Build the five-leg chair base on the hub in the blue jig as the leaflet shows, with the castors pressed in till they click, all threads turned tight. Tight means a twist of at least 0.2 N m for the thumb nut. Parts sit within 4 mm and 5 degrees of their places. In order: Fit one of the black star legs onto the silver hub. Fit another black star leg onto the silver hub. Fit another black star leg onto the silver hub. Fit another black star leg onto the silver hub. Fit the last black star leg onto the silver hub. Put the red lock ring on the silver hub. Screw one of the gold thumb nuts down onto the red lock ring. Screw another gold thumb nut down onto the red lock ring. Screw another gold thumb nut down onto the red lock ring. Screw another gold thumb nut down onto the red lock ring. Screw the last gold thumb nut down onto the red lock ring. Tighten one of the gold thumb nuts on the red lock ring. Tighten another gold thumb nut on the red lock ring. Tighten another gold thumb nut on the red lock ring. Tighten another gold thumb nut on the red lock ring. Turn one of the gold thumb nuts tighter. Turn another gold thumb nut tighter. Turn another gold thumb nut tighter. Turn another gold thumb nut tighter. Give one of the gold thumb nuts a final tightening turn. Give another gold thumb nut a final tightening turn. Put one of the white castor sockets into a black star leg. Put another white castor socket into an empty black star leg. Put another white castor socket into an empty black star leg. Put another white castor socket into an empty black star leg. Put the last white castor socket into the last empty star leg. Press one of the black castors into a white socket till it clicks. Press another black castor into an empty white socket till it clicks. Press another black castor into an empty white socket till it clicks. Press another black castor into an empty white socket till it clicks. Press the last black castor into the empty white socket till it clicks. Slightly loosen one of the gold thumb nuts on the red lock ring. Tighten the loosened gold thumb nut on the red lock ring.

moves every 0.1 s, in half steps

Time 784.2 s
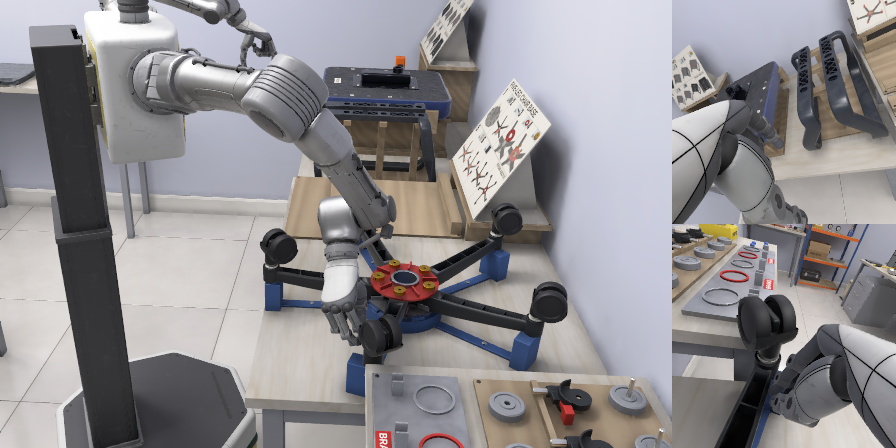C527 R519680497534593486465499406000t517543633i525554635m507553634r489545565e484566489 L445625778500600500408500461053t511496634i517402636m507453580r489456571e336558754

hold
R508500498
R504500500
R499500502
R496500503
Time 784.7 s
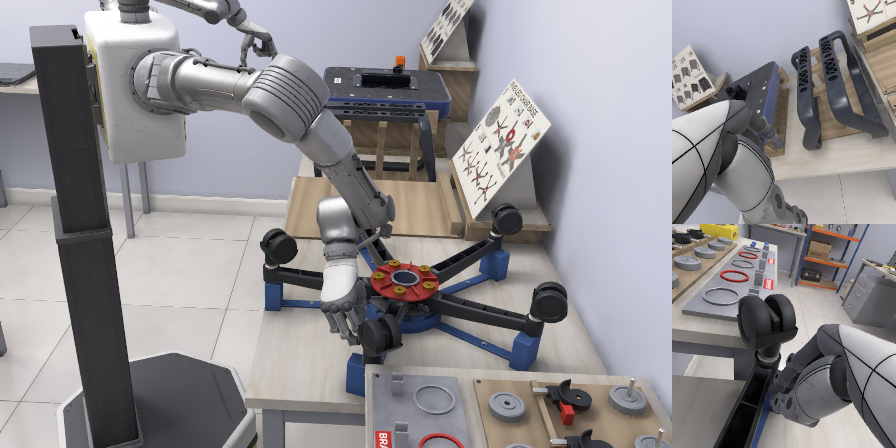C527 R519680498534593486465499406000t517544633i525555635m507553634r489545565e484566489 L445625778500600500408500461053t511496634i517402636m507453580r489456571e336558753

R492500502
R491500504500500500500i500499500
R492498502
hold
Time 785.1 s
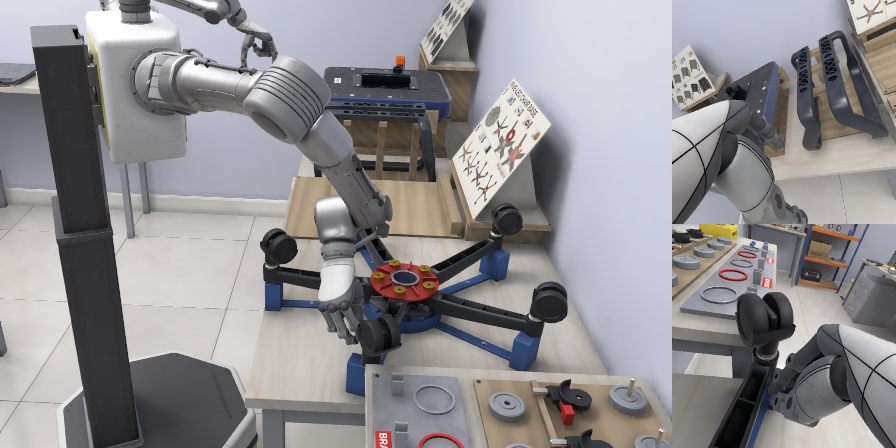C527 R518680498535593486465499406000t518544633i526556636m507553634r489545565e484566489 L445625777500600500408500461053t511496634i517402636m507453580r489456571e335558753

Ri500498499
hold
R497496501
R496484507t500497501i500503501m500505501r500500502
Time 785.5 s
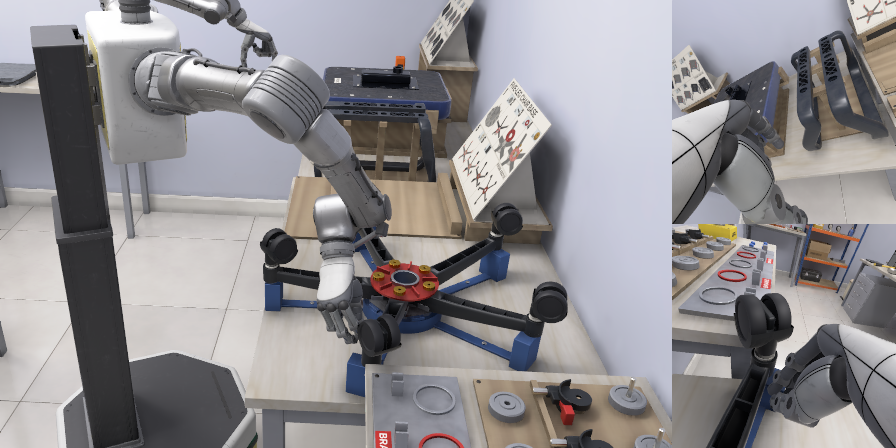C527 R517679499535593486465499406000t518544633i526555635m507553634r489545565e484566489 L445625777500600500408500461053t511496634i517402636m507453580r489456571e335558753

R495468518t498489501i501511501m500514501r500499504
R496458528500496500500t497484501i501516501m500514501r500499506
R499456531501486503500t498486500i500516500m500515500
R508468534502464505500i499510499
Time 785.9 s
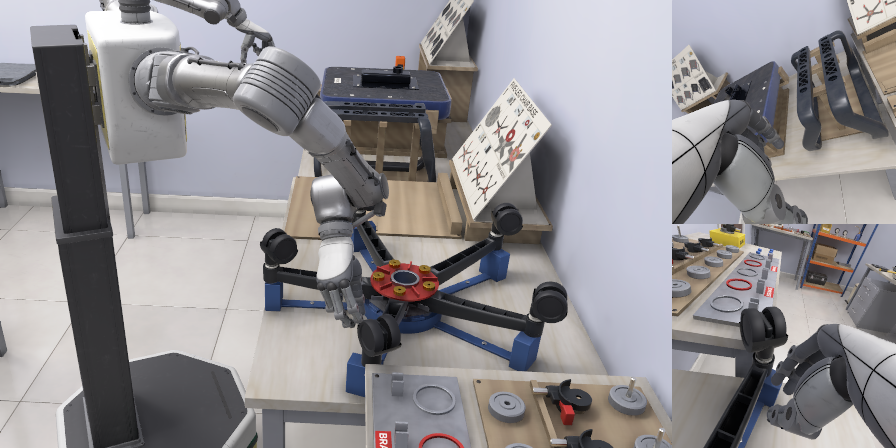C527 R517671505534593490473499404026t515529634i527571636m507570635r489543571e481562487 L445625777500600500408500461053t511496634i517402636m507453580r489456571e335558753

R520484538501442510500m500506500
R529494539500430512500t500499500e489488496
R531498540499424513500t500501500e485488494
R530498541498422512500t500501500e479488488
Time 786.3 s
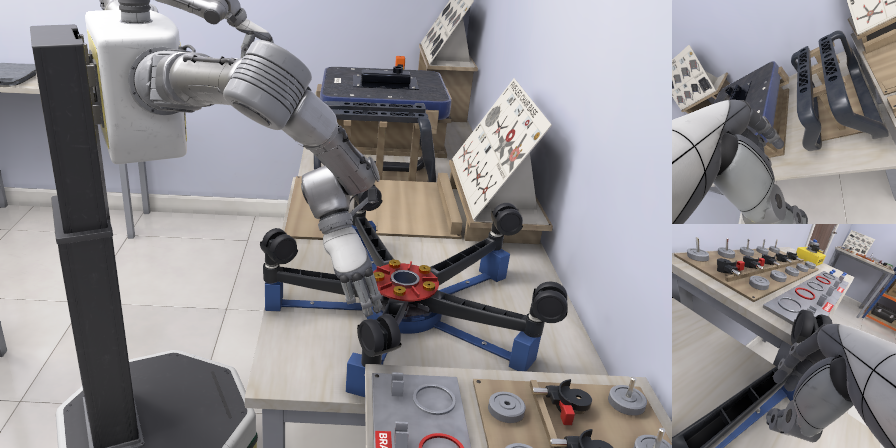C527 R523670514526596505524499403030t515527634i526574635m507574635r489543571e478560486 L445625777500600500408500461053t511496634i517402636m507453580r489456571e335558753

R530498541498420512500e478490490
R530498541496420511500
R531498542492422510500
R530498544491422509500
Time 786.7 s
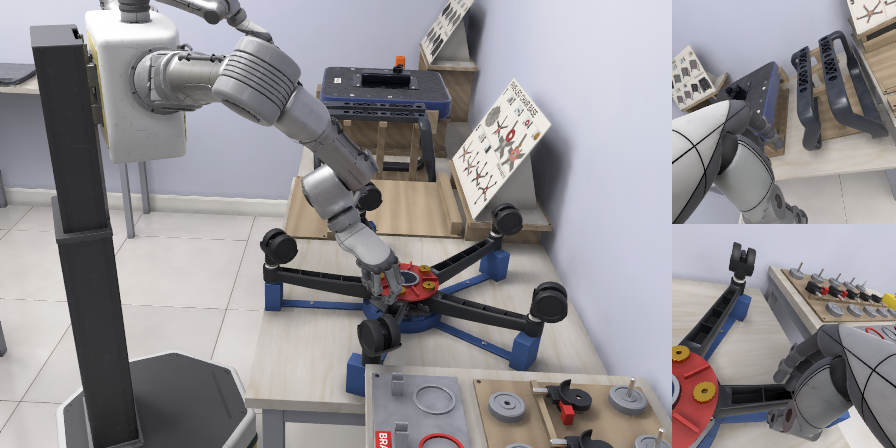C527 R529670524512599512574499433029t515528634i526574635m507574635r489543571e474558484 L445625777500600500408500461053t511496634i517402636m507453580r489456571e335558753

R532498545492422507500
R530498544490422506500
R530498544489422503500
R528498545489422503500
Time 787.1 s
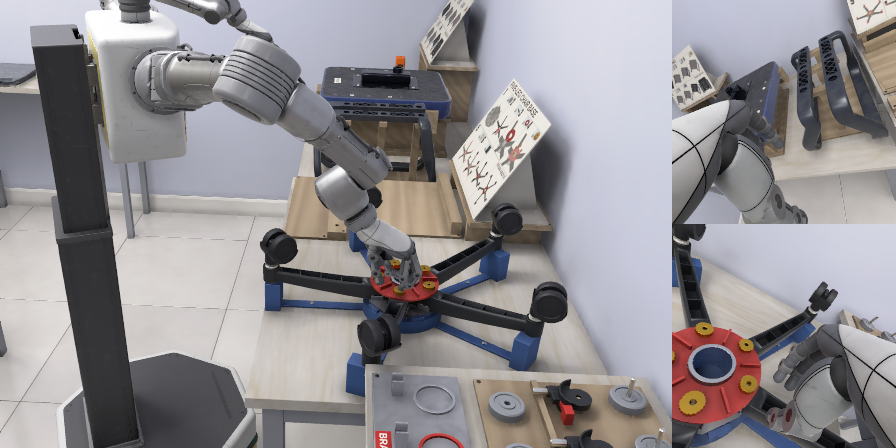C527 R536670534502600506599499484029t515528634i526574635m507574635r489543571e474558484 L445625777500600500408500461053t511496634i517402636m507453580r489456571e335558753

R527500542490426501500
R522510535492440498500
R516520525495456497500e534502521
R508530514496474498500
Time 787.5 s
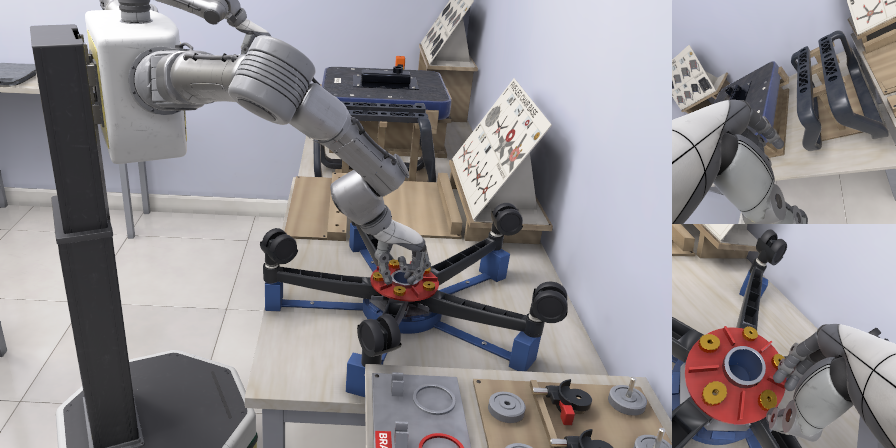C527 R540673540501600500597499525029t515528634i526574635m507574635r489544571e479558487 L445625777500600500408500461053t511496634i517402636m507453580r489456571e335558753

R503532506
R498532499
R496526498
R498514499
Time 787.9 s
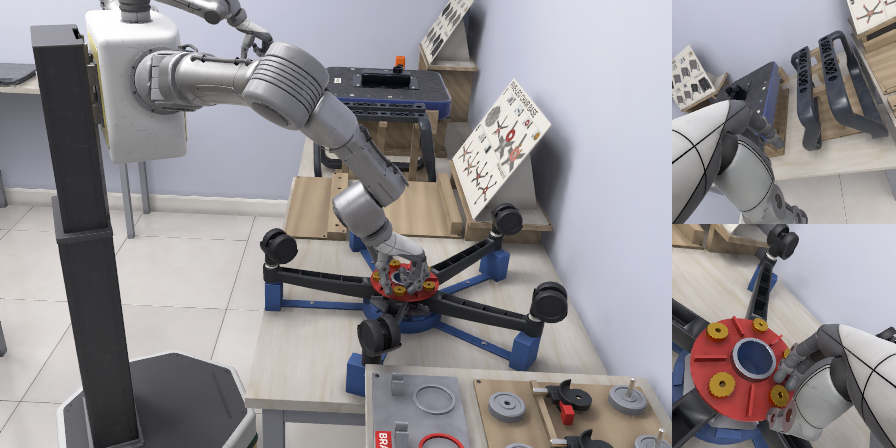C527 R540680541501600500596500526029t515528634i526574635m507573635r489544571e484561490 L445625777500600500408500461053t511496634i517402636m507453580r489456571e335558753

hold
hold
hold
Rt500503500i500497500m500498500
R499498497501500503500t501506500i500494500m500494500
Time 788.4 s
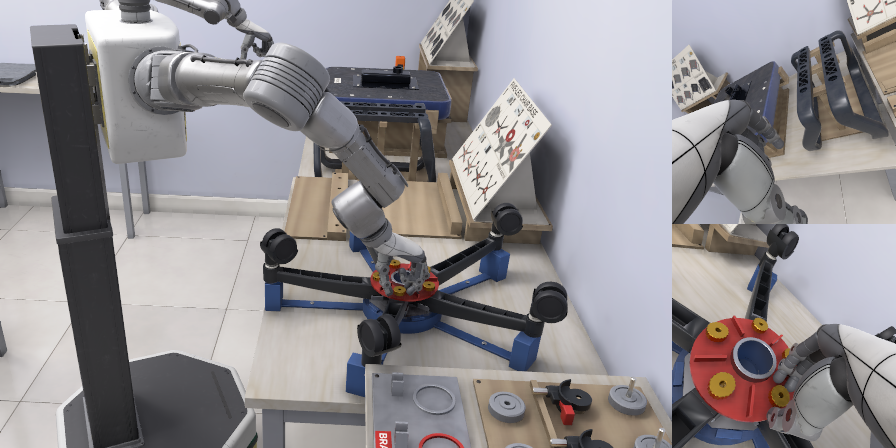C527 R540680541501600500597499526026t515529634i526572635m507571635r489544571e484561490 L445625777500600500408500461053t511496634i517402636m507453580r489456571e335558753

Rt501509500i500491500m500491500e500504500
Ri500492500m500494500
R498500499t500508498i499497499m500498499r500500499
Rt502521492i498492496m499492495r500500497
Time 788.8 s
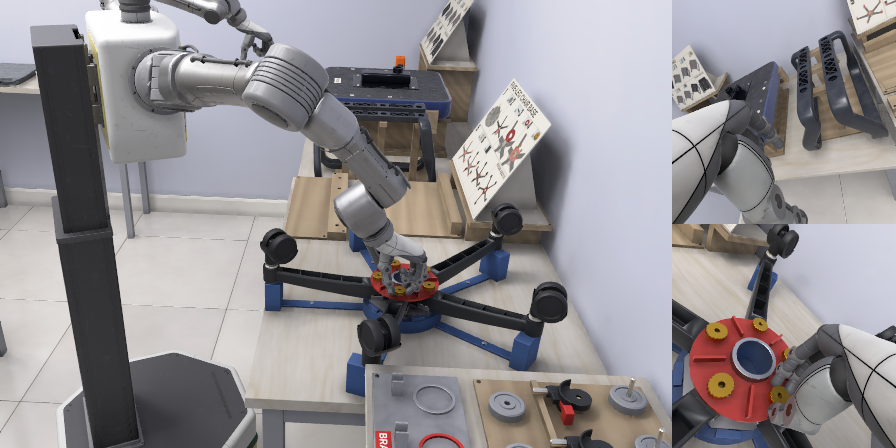C527 R541680541500600500597500526018t516533635i527567636m507567636r489544571e484562490 L445625777500600500408500461053t511496634i517402636m507453580r489456571e335558753

Rt504534484i497486493m499485491
Rt504533485i497485494m499485492r500500497
R500498500500510500500t503527489i497486496m500487495r500500497
R500498500500518500500t503530487i497484495m500485494r500500497
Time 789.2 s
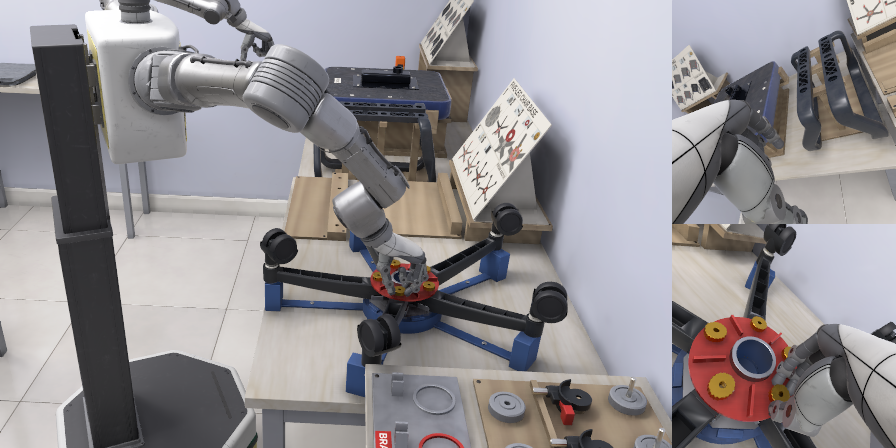C527 R540680541499600500598501522015t516535633i526567635m506567634r489544567e484562490 L445625777500600500408500461053t511496634i517402636m507453580r489456571e335558753

R500498500501522498500t503534485i497482494m500484493r500500497
R500498500501522498500t504536483i497481493m499483492r500501497
R500498500500514500500t504536483i496482493r500501497
Rt504537482r500501497
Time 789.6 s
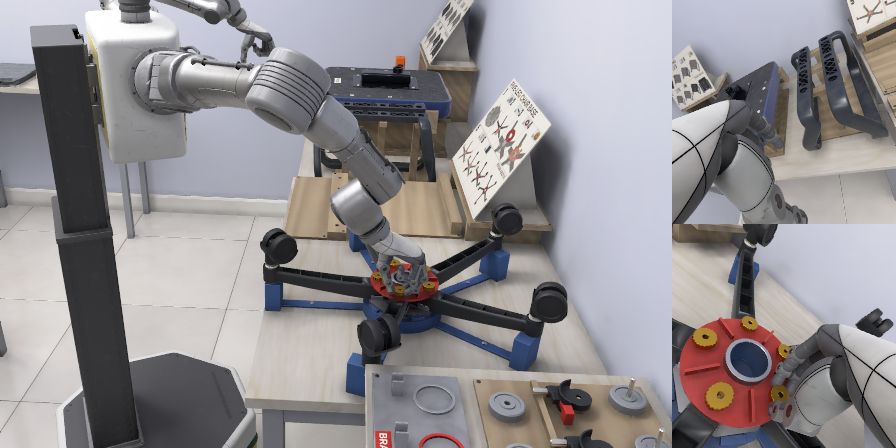C527 R540680541500600501600500510015t516535634i526567635m507566634r489545563e485563490 L445625777500600500408500461053t511496634i517402636m507453580r489456571e335558753

Rt504536482
Rt504537482r500501498
R498498499498502499500t504536483
R499498497498510499500t504536483r500502499
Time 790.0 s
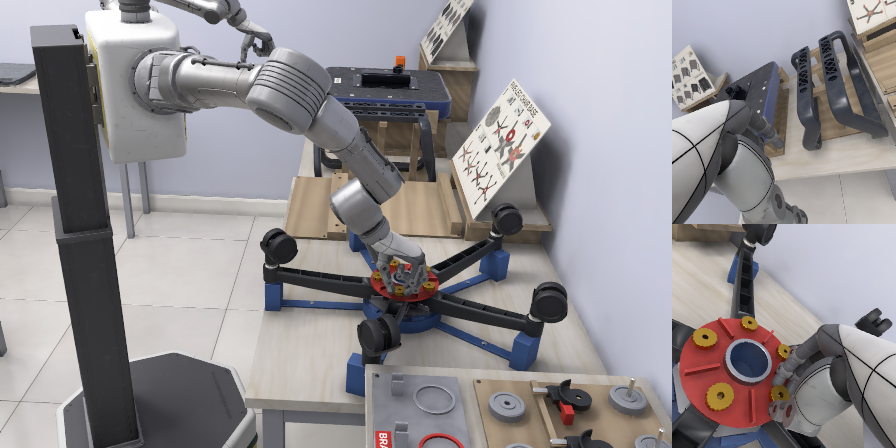C527 R540680541500600500600500509015t516535634i526567635m506566634r489545561e485563490 L445625777500600500408500461053t511496634i517402636m507453580r489456571e335558753

R499498497500518500500t503533485i497483494m499485493
R499498497500524500500t502527489i498487495m500488495r500501499
R499498497500522500500t502531486i498485494m500486493
R501498498500514500500t503535484i497482493m500484493
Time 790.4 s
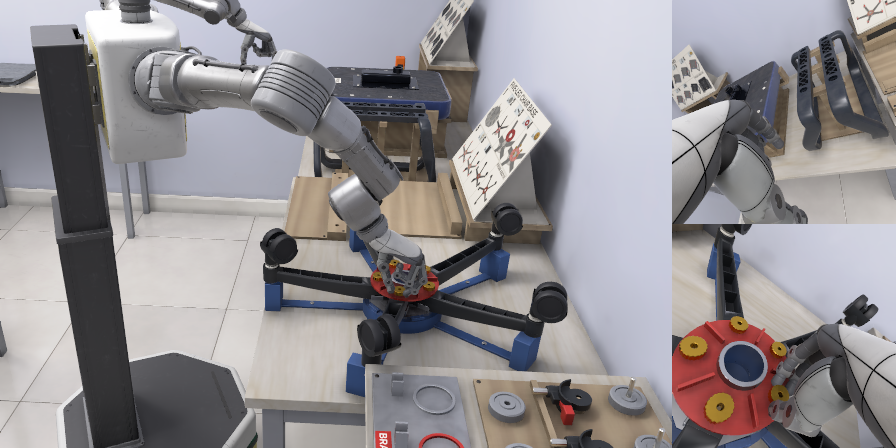C527 R540680541500600500600500493015t516535633i527567635m507566634r489547560e487564491 L445625778500600500408500461053t511496634i517402636m507453580r489456571e335558753

Rt503534485i497483494m499485493
Rt503535484m499484493
Rt503536483i496482493m500483492
R501498498500502500500t503536483
R501498498500510500500t503536483
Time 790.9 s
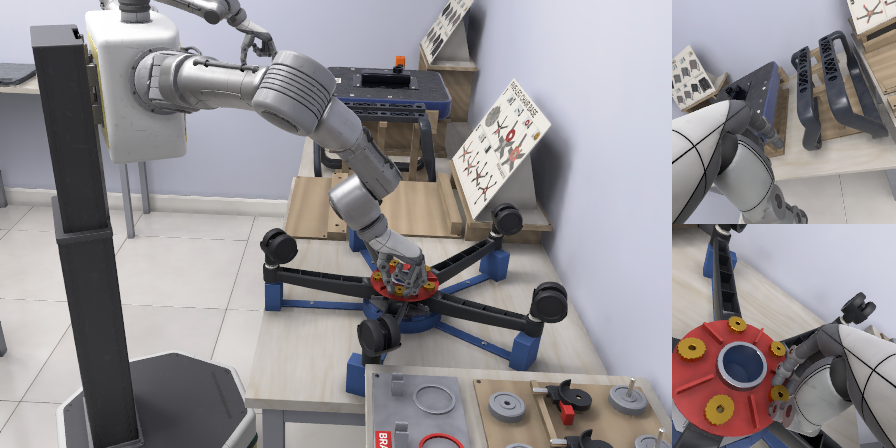C527 R540680541500600500600500491015t516535634i526567635m507566635r489547560e487564492 L445625777500600500408500461053t511496634i517402636m507453580r489456571e335558753

R498498499500518500500t503536483r500500501
R498498499500522500500t503537483m498484492
R498498499500522500500t503537483
R498498499500514500500t503536483
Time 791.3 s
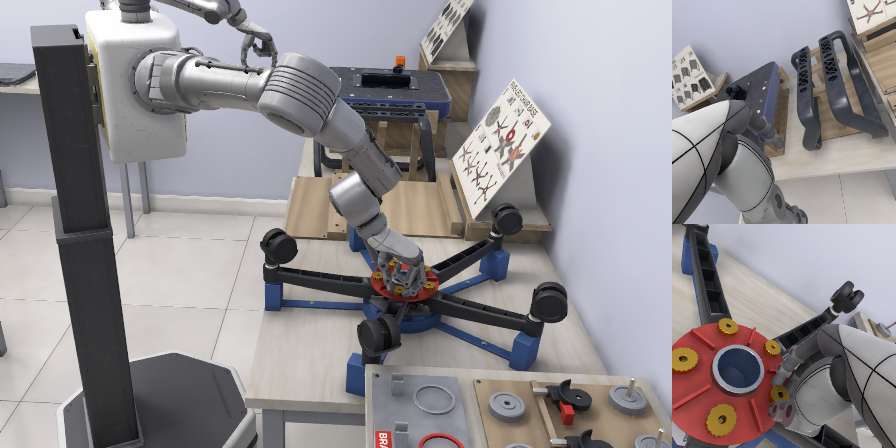C527 R540680541500600501597500477015t516535634i526567635m506566634r489547560e489565493 L445625778500600500408500461053t511496634i517402636m507453580r489456571e335558753

Rt503536483
Rt503536483
Rt503536483
R499498497498502499500t502536483
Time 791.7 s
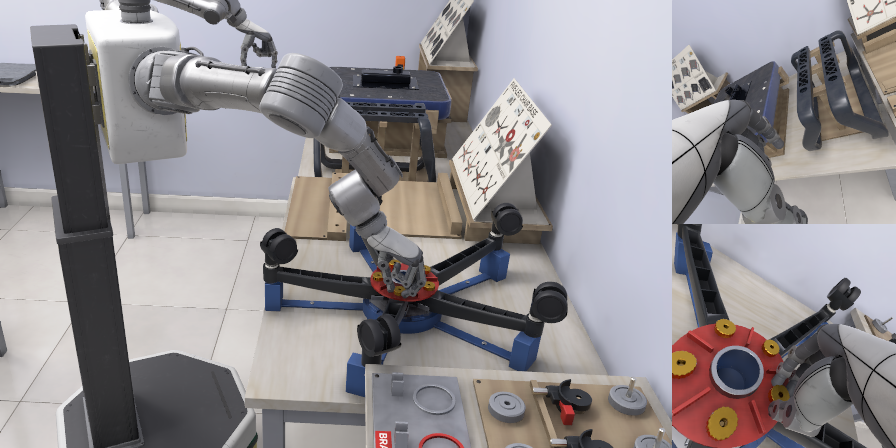C527 R540680541500600500597500475014t516535634i526567635m506565634r489547560e489566493 L445625777500600500408500461053t511496634i517402636m507453580r489456571e335558753

R499498497500510500500t502536483
R499498497500518500500t502536483
R499498497500524500500t502536483
R499498497500524500500t502536483
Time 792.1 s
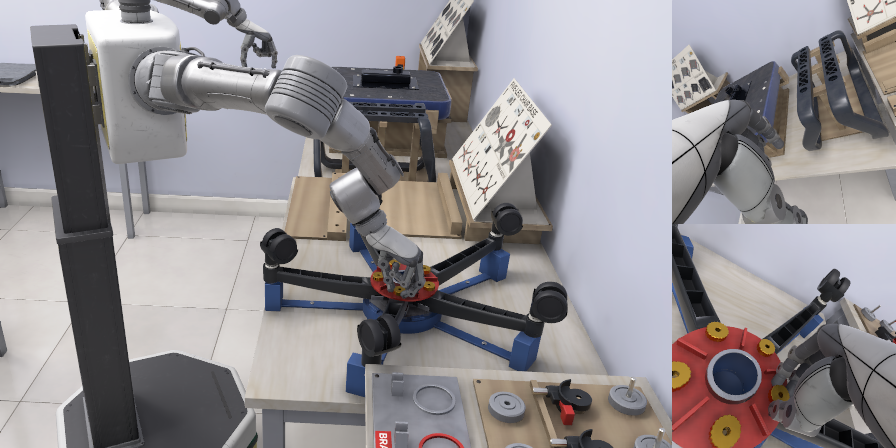C527 R540680541500600500593500462015t516535634i526567635m506565634r489547560e491566495 L445625778500600500408500461053t511496634i517402636m507453580r489456571e335558753

Rt502536483
Rt502536483
R499498497500502500500t502536483
Rt502536483
R499498497500502500500t501536483
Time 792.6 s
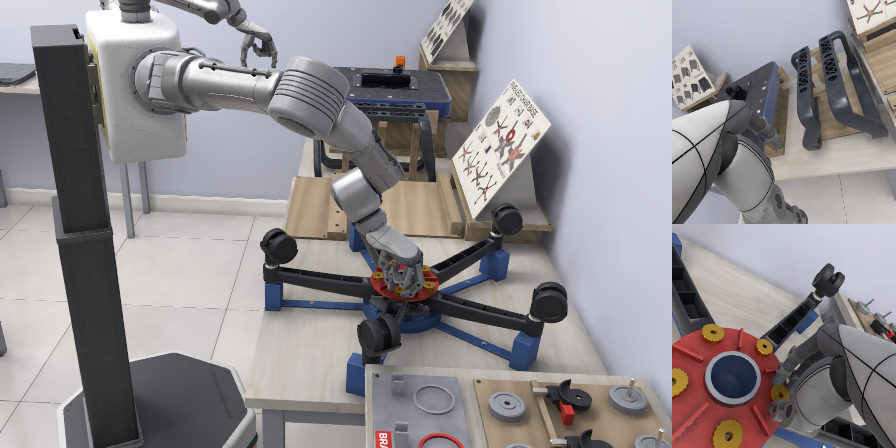C527 R540680541500600501591500458015t516535634i526567635m506566634r489547560e492567495 L445625777500600500408500461053t511496634i517402636m507453580r489456571e335558753

R499498497500510500500t501536483
R499498497500520500500t501536483
R499498497498524499500t501536483
R499498497498522499500t501536483
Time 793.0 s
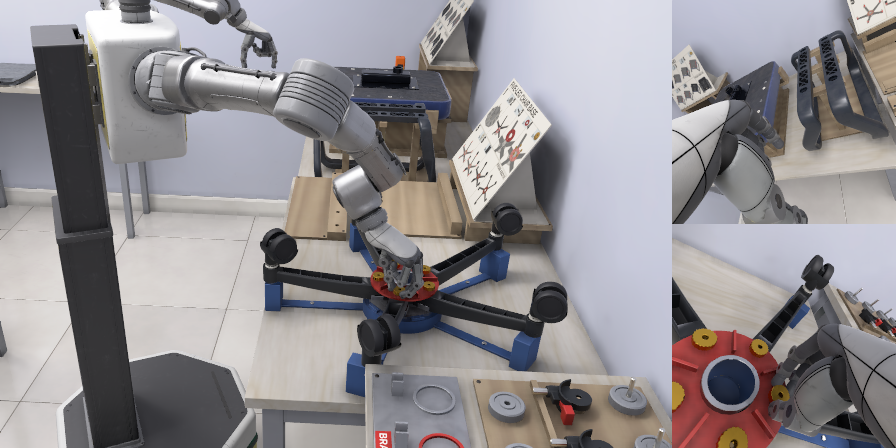C527 R540680541500600500585500447015t516535634i526567635m506566634r489547560e494568497 L445625778500600500408500461053t511496634i517402636m507453580r489456571e335558753

R499498497500514500500t501536483
Rt501536483
Rt501536483
R499498497500502500500t501536483
R499498497500504500500t501536483
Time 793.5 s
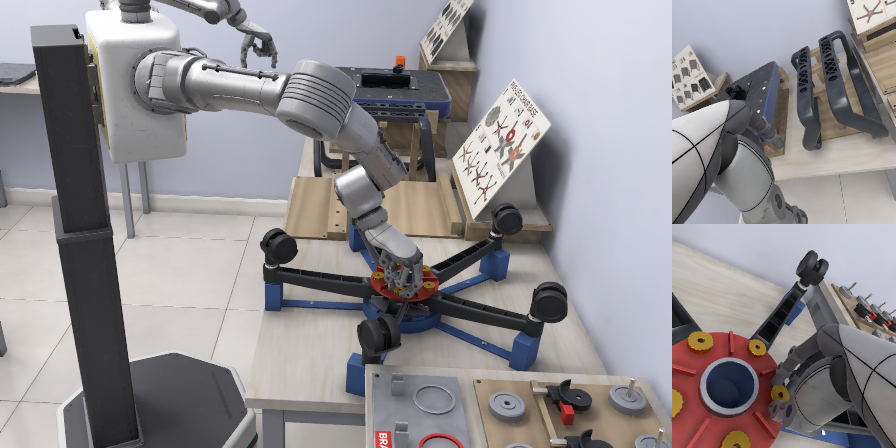C527 R540680541500600500583500444015t516535634i526567635m506565634r489547560e495569498 L445625778500600500408500461053t511496634i517402636m507453580r489456571e335558753

R499498497500512500500t500536483
R499498497500520500500t500536483
R499498497500524500500t500536483
R499498497500522500500t500536483
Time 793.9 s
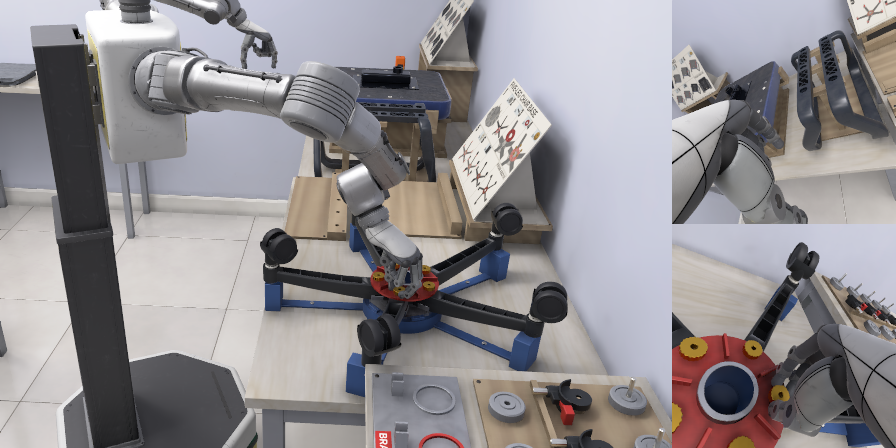C527 R540680541500600500576500434015t516535634i526567635m506566634r489547560e497570499 L445625778500600500408500461053t511496634i517402636m507453580r489456571e335558753

R499498497500514500500t500536483
Rt500536483
Rt500536483
R499498497500502500500t500536483
R499498497500504500500t500536483
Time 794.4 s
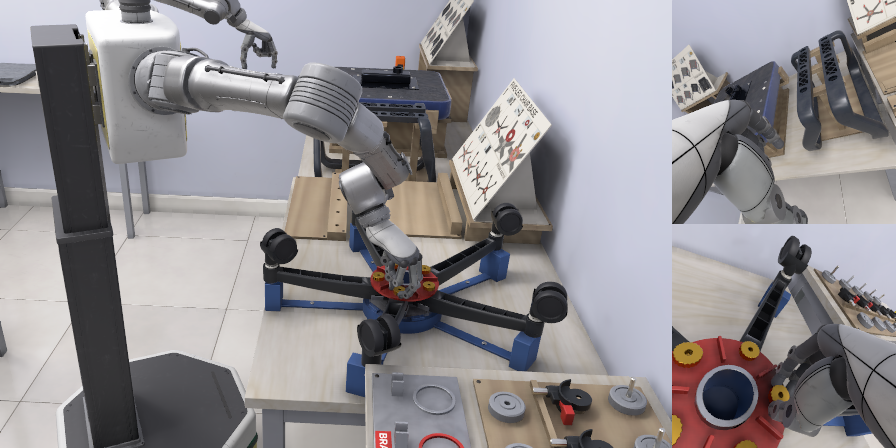C527 R541680541500600500572500430015t516535634i526567635m506566634r489547560e498570500 L445625778500600500408500461053t511496634i517402636m507453580r489456571e335558753

R499498497500512500500t500536483
R499498497500520500500t500536483
R499498497500524500500t499536483
R499498497500524500500t499536483
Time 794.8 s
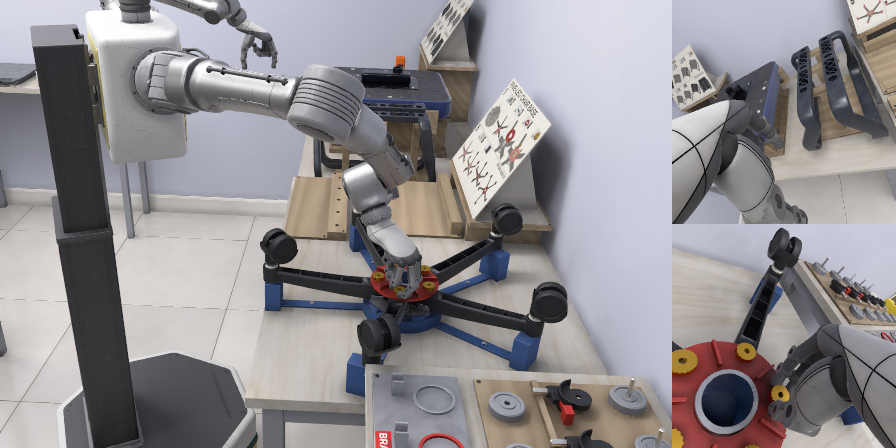C527 R541680541500600500564500423015t516535634i526567635m506565634r489547560e499571502 L445625778500600500408500461053t511496634i517402636m507453580r489456571e335558753

R499498497500516500500t499536483m500485493
Rt499536483
Rt499537483
Rt499537483
R499498497500504500500t499537482i496481492
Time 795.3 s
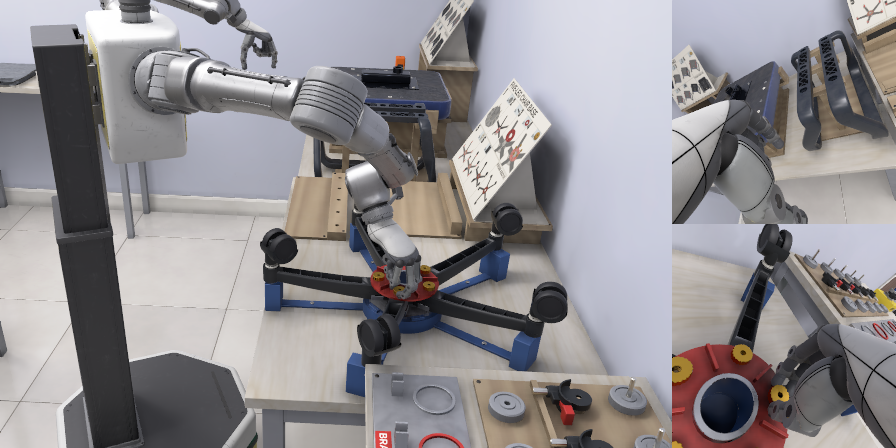C527 R540680541500600500559500419015t516535634i526567635m506565634r489547560e500572503 L445625777500600500408500461053t511496634i517402636m507453580r489456571e335558753

R498500499500512500500t499537482
R500500500500520500500t499537482e513502514
R501498498500524500500t499536482
R502498501500524500500t499536482
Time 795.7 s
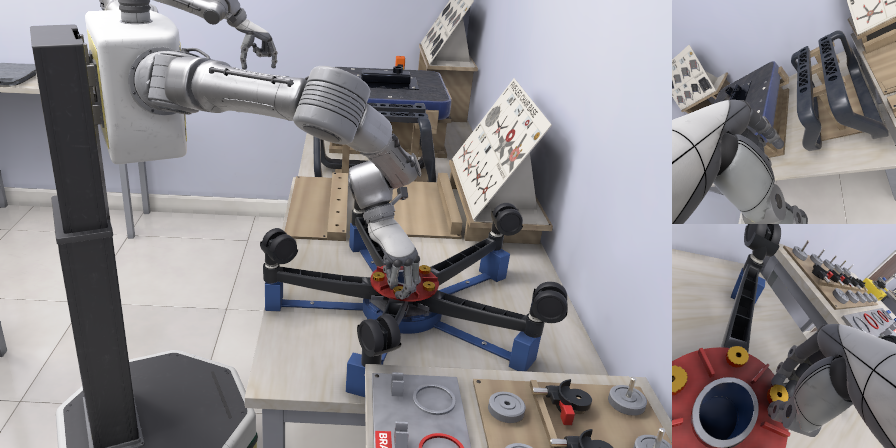C527 R540680541500600500549500413015t516535634i526567635m506565634r489547560e502572504 L445625777500600500408500461053t511496634i517402636m507453580r489456571e335558753

R502498501500516500500t499537482
Rt499537483
Rt499537483m500486494
Rt499537483m500487494
R504498500500504500500t499537483
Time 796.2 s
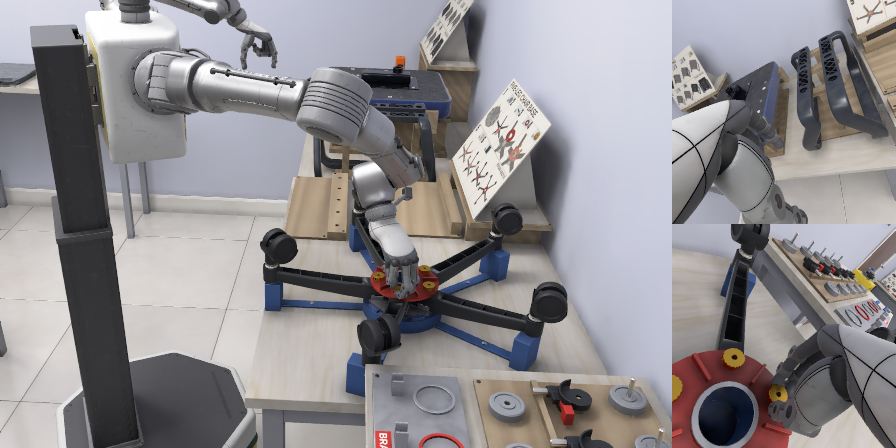C527 R540680541500600500543500410015t516535633i526567635m507565634r489547560e502573505 L445625777500600500408500461053t511496634i517402636m507453580r489456571e335558753

R506498501500512500500t499537483
R508498502501520498500t498537483
R508498502501524498500t498537483
R508500502501522498500t498537483
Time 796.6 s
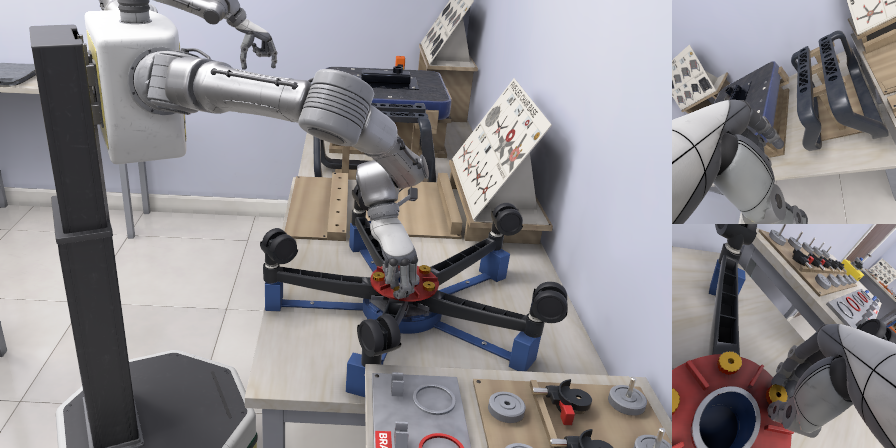C527 R540680541500600500533500406015t516534634i526567635m507565634r489547560e504574507 L445625777500600500408500461053t511496634i517402636m507453580r489456571e335558753

R508498502501514498500t498537483
R508498502t498537483
Rt498537483
Rt498537483
Rt498529489i497486495m500490496
Rt499510497i499495499m500497499
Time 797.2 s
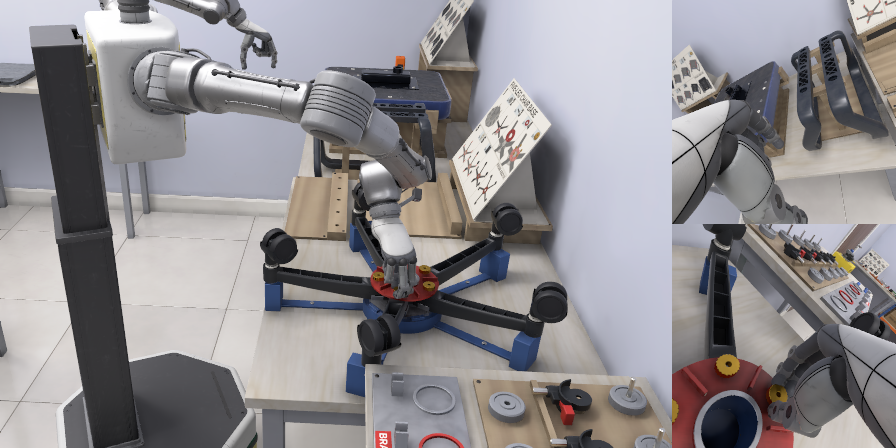C527 R540680541500600499528499404016t516534634i526567635m507565635r489547560e504575507 L445625777500600500408500461053t511496634i517402636m507453580r489456571e335558753

Rt500499500i500501500m499500500
Rm499500500
R504500502502502501500i500501500m500500499
Rt500501499i500502500m501500499
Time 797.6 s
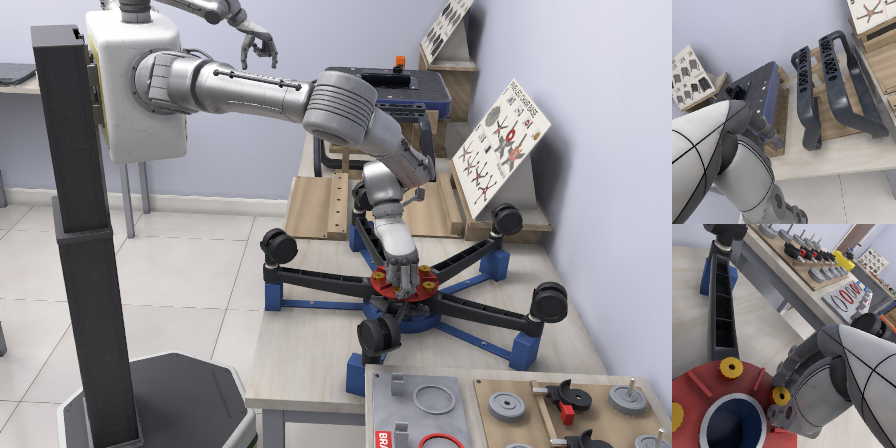C527 R541680541500600500527500404020t515531634i526568635m507568635r489547560e504575508 L445625778500600500408500461053t511496634i517402636m507453580r489456571e335558753

Rt500498499i500504500m501501499
Rt500497499m500502499
Ri500501500
hold
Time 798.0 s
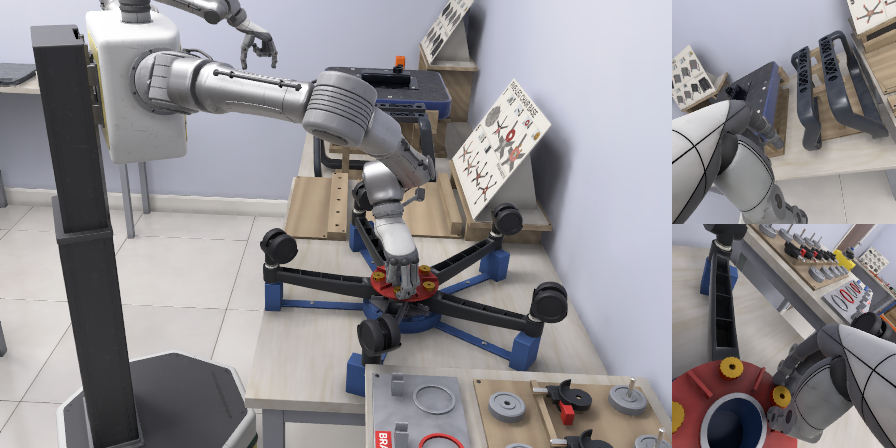C527 R541680541500600500527500404026t515529633i526571635m507570634r489547560e504575508 L445625777500600500408500461053t511496634i517402636m507453580r489456571e335558753

Rt500500501
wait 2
R499478497
R498456499
R492442510499500497500i500501500m500501501r500498504
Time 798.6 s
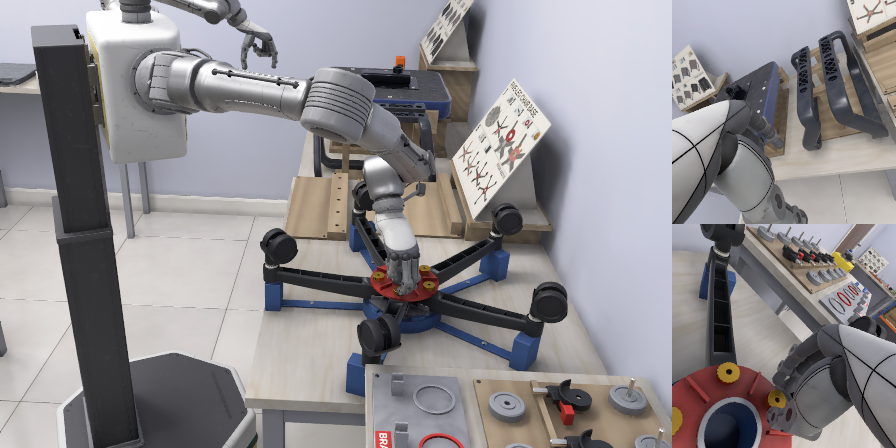C527 R541676541500600500527500404025t515529634i526570635m507570634r489547560e503572506 L445625777500600500408500461053t511496634i517402636m507453580r489456571e335558753

R486442525501500494500r500497507
R475464550503500490500m500501501r500497507
R465488568504498489500r500499506e526502535
R475500550502498492500i500501500r500500504
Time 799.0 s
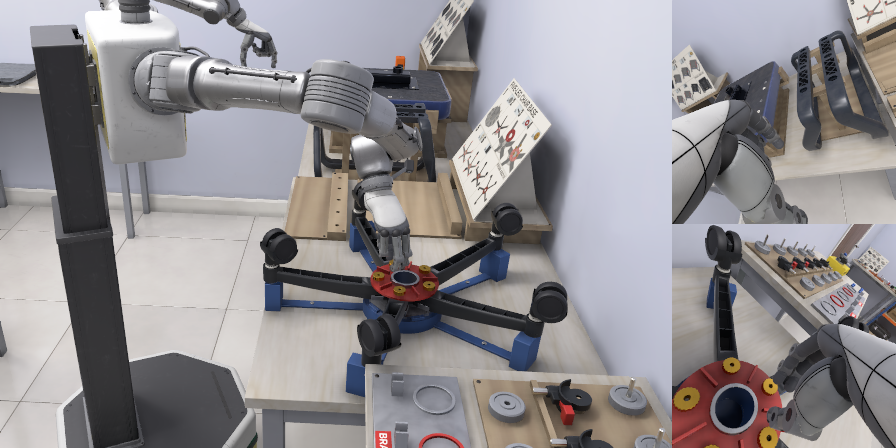C527 R537668551507600502527500404026t515529634i526571635m507572635r489543568e504569508 L445625777500600500408500461053t511496634i517402636m507453580r489456571e335558753

Rr500500503
hold
hold
R497498496
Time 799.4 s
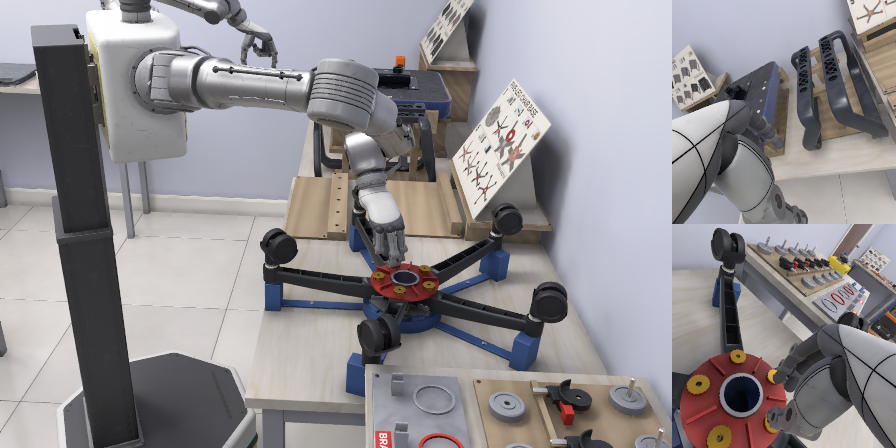C527 R536668553508600502528500404027t515529634i526572635m507572635r489543571e505570510 L445625777500600500408500461053t511496634i517402636m507453580r489456571e335558753

hold
R489500519500500496500t500503500i499498500m500497500
R472502555504498489500t501504500i499497500m500495500
R458502580504496484500m500495500
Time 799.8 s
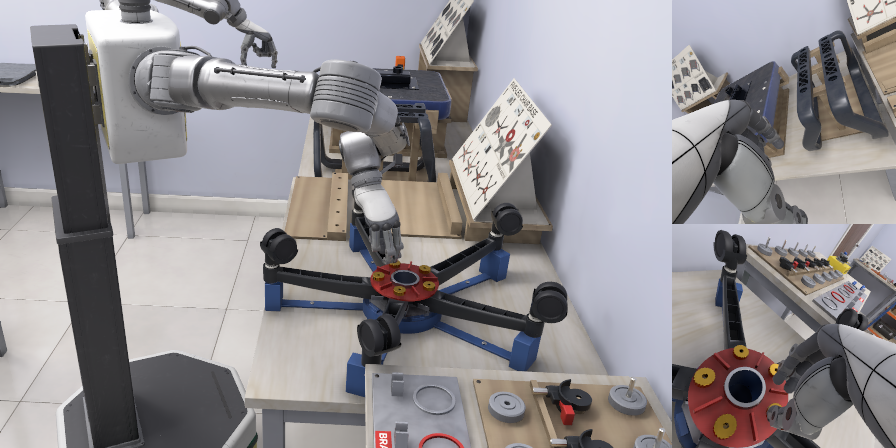C527 R533668558512599504528500404022t515531634i525571635m507569635r489543571e508571513 L445625777500600500408500461053t511496634i517402636m507453580r489456571e335558753

R454502589504498484500t501503500i500497500m500495500
R455502590504498484500t500503500i500497500m500495500
R454504587506498485500i500497500m500495500
R455504585507498483500t500503500i500497500m500495500
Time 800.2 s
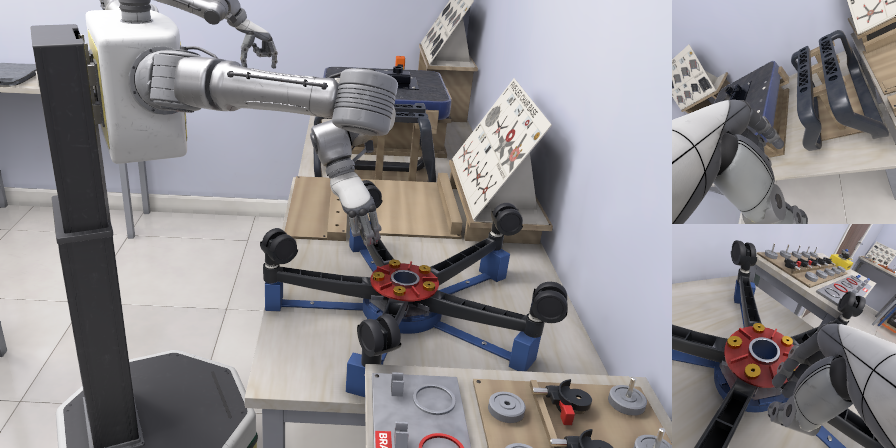C527 R524669578524597507530500405014t516535634i525567635m507563635r489543571e516578528 L445625778500600500408500461053t511496634i517402636m507453580r489456571e335558753

R455504585507496483500t500503501i500497501m500495500e537524607
R460508581505496487500t500503501i500497501m500495500e534504624
R468512574504498489500t501504500i500496500m500495500e525494625
R479518564502500492500t501506500i500494500e514496611
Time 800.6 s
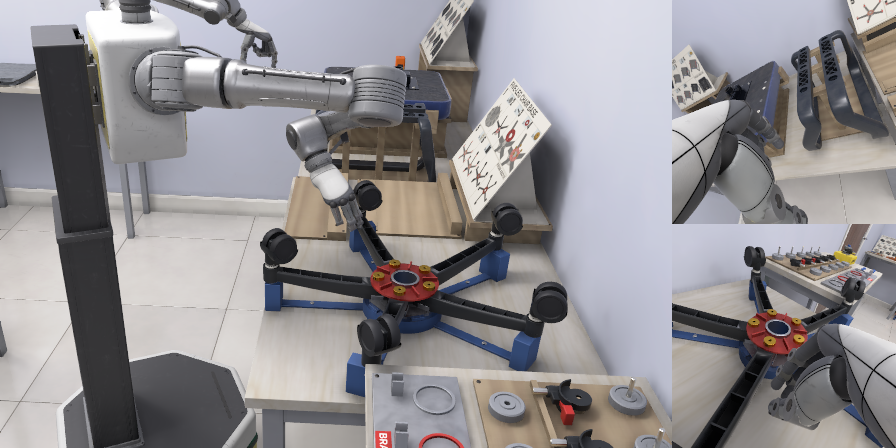C527 R516670596534593511532500405006t516538635i525563636m507557635r489543571e523581553 L445625778500600500408500461053t511496634i517402636m507453580r489456571e335558753

R488522551t501506500i500494500e508502584
R495524538t501505500i500494500
R498526533t500504499i500497499m500498499
R500524530t502516494i498491497m499492496r500500498
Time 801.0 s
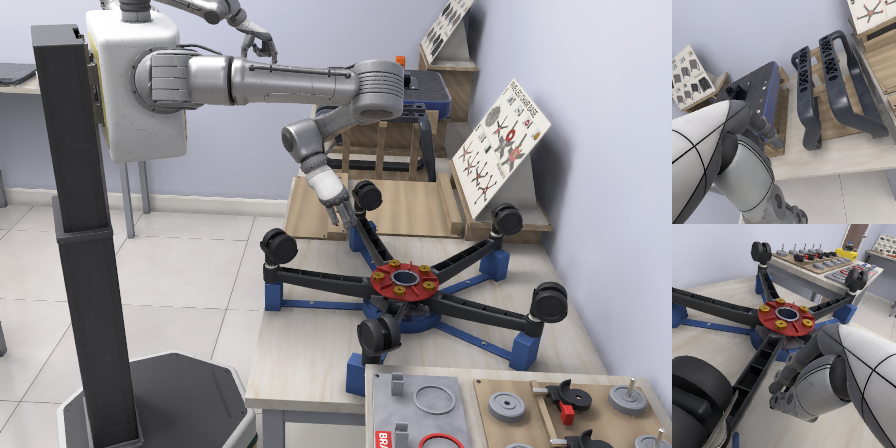C527 R515676606536593511532499405000t517544635i525557636m507555635r489543571e524584567 L445625778500600500408500461053t511496634i517402636m507453580r489456571e335558753

R501522528t503529486i497486493m498486492r500500497
R505520521t504532483i496484492m498485491r500500497
R510514510t502523490i497488495m498491495r500500497
R510508503t503513495i498493498m497496498r500500497
